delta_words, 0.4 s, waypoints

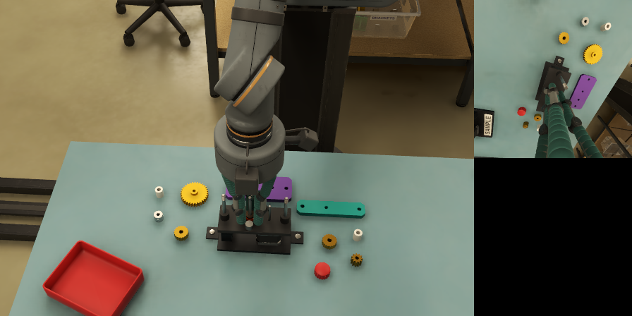R 4 790 556, 0 100 0, -82 0 57, 16. Base. Camera 857, -2 76 65, 100 2 0

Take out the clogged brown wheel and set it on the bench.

R up 3 tipaway 0 close 5 B500500500
